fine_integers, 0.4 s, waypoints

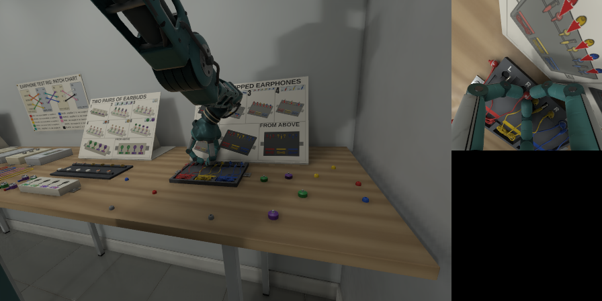R 263 483 11, -11 8 -99, 93 -34 -14, 15, tips 0 -16 136, 13 8 137, -14 8 135. Base. Camera 195 -172 255, 20 93 -30, 97 -24 -10
26341,48275,1096,-24686,-17206,728,1465,0,-1599,13605,1301,751,13660,-1375,794,13550,0,0,0

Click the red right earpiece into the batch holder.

26341,48279,1973,-24684,-17204,730,1569,0,-1577,13600,1408,855,13663,-1382,782,13594,1,0,0
